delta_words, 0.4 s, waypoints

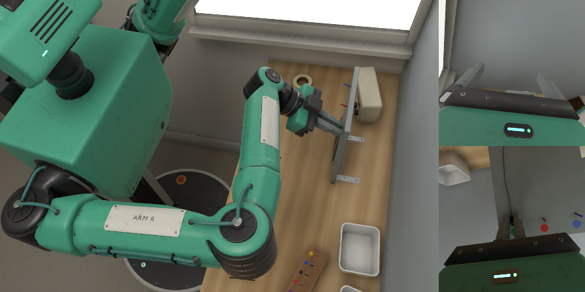R 160 773 459, 79 55 -25, 29 1 96, 9. L 209 559 715, 75 25 -61, -49 -41 -77, 110. Camera 1829, -14 86 49, 99 16 0

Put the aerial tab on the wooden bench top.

R left 8 up 5 away 3 ccw 1 close 8 L right 0 tipaway 0
